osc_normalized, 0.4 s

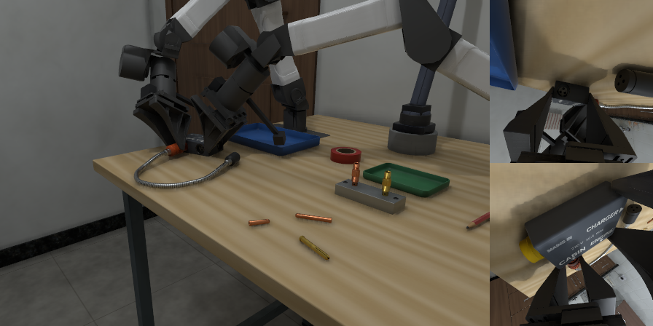R 421 -317 839, 37 53 -76, -32 84 43, 25. L 350 -269 843, 26 -64 -73, 92 39 -2, 60. Camera 807 357 1056, -62 -72 -32, -76 65 -1

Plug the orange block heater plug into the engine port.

[0.042, 0.012, 0.019, -0.040, 0.065, 0.031, -0.03, 0.000, 0.000, 0.000, 0.000, 0.000, 0.000, -0.33]
